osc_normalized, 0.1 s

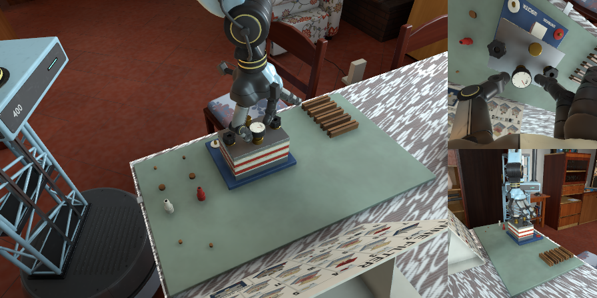R 738 -40 182, 5 4 -100, 68 73 6, 49, tips 0 -38 175, 30 123 159, 0 35 178, -30 123 159. Base. Camera 719 -607 709, -9 68 -73, 100 3 -9

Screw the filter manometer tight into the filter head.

[0.002, 0.000, -0.001, -0.002, 0.006, 0.291, 0.35, 0.000, 0.000, 0.000, 0.000, 0.000, 0.000, 0.000, 0.000, 0.000, 0.000, 0.000, 0.000, 0.000, 0.000, 0.000]
